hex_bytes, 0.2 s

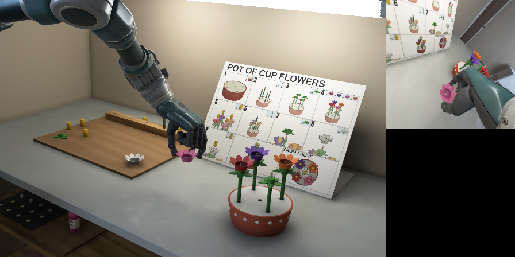R 1 434 1026, 3 100 -1, 97 -3 -24, 30, tips 15 15 125, 15 77 126, 6 43 73, -10 40 65, -21 39 59. Base. Camera 543, 1 34 94, 100 -3 0

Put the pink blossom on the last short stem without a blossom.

6F19BA6E38018017D7B60800800800800800800800800800800800800800800800800800800
